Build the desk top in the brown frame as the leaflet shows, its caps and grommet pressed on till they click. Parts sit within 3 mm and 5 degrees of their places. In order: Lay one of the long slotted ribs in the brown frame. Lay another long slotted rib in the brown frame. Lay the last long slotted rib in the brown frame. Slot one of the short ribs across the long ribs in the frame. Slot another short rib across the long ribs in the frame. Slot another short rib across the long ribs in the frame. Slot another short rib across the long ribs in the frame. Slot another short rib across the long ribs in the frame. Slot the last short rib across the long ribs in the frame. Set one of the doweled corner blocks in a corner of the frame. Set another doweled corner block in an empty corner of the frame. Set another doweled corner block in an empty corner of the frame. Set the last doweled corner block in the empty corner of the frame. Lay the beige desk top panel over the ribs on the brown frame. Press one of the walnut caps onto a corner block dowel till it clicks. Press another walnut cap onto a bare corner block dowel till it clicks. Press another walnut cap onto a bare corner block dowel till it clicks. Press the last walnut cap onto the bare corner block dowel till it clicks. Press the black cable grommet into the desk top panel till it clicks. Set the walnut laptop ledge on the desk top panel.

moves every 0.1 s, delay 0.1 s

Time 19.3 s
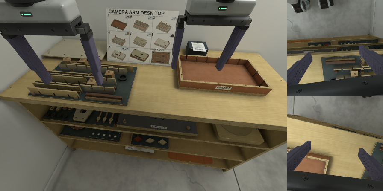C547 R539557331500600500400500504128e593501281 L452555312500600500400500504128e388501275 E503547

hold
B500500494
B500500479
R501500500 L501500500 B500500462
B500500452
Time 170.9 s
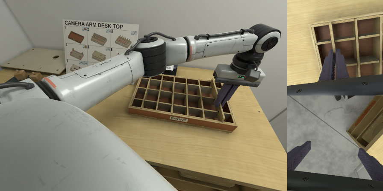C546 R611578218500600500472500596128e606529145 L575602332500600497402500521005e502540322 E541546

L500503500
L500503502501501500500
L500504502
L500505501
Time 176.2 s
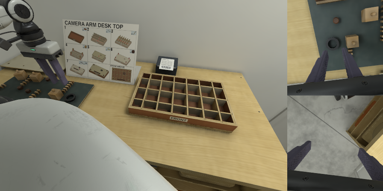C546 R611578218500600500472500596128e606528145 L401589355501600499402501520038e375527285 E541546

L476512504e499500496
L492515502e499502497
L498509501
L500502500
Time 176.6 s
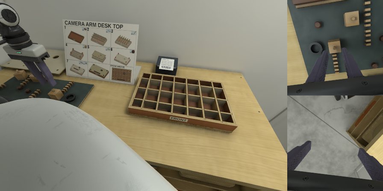C546 R611578218500600500472500596128e606529145 L391594356500600499402500520038e375528284 E541546

hold
hold
hold
L501509498501500500500
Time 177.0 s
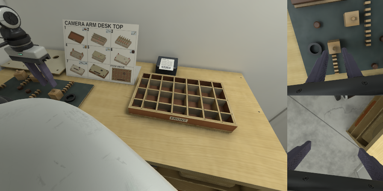C546 R611578218500600500472500596128e606529145 L392594356500600499402500520038e375528284 E541546

L501517497
L501519498501500499500
L501518500
L500511500
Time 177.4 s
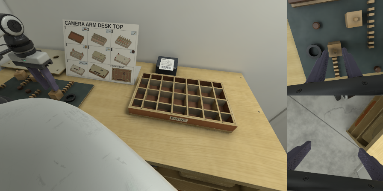C546 R611578218500600500472500596128e606529145 L392601355500600500402500520038e374528282 E541546

hold
hold
L500500500500500500462
hold
hold
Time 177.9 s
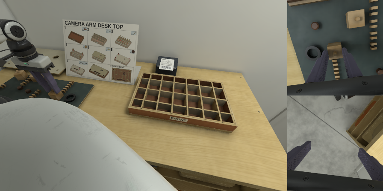C546 R611578218500600500472500596128e606529145 L392603355500600500402500520038e374528282 E541546

hold
hold
hold
hold
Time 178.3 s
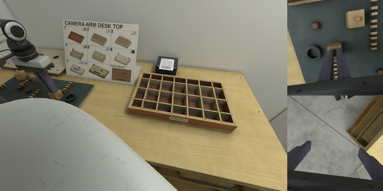C546 R611578218500600500472500596128e606529145 L392603355500600500402500520008e374528282 E541546

hold
L500489500
L500477500
L501467499
L506462499500501500500
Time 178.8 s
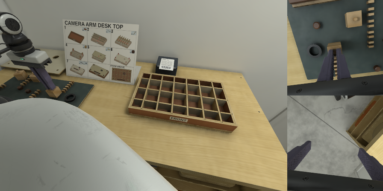C546 R611578218500600500472500596128e606529145 L392594355501600500402500520008e374527282 E541546

L523470496500505500500e501500504
L543483492499510499500e502503509
L557492489499514498500e503504513
L564498488499516497500e505505519
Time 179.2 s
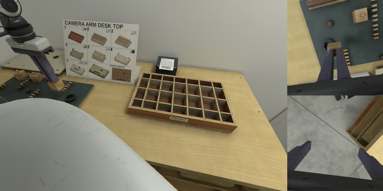C546 R611578218500600500472500596128e606528145 L409584352501600500406501533008e375527285 E541546

L566500488499516497500
L567500488499516497500
L567500487499516496500
L567499487499516496500
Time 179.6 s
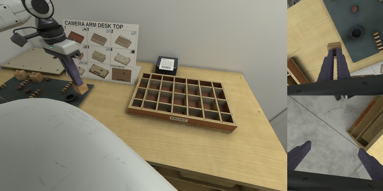C546 R611578218500600500472500596128e606529145 L442584346505600498419506558008e380529298 E541546

L567499488499516497500
L567500488499516497500
L567500487499516497500
L567499487499516496500
